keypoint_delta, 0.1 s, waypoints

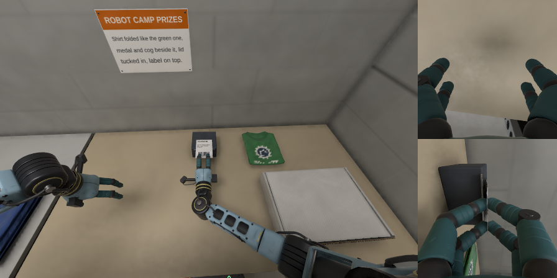R -21 592 412, -2 5 100, 0 -100 5, 0, tips 18 -5 130, 19 6 130, -19 6 130, -19 -5 130. L -349 511 210, -4 98 21, 98 0 21, 99, tips 19 58 131, 19 -57 132, -19 -58 131, -19 58 131. Base. Head -3 49. Camera 677, 0 75 66, 100 0 0

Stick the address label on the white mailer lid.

R501499500500504500500495500t500510495i500482490m500483491r500515492 L500500501504500500496500497t500500500i500499499m500501500r500500500 B500500500 E497500
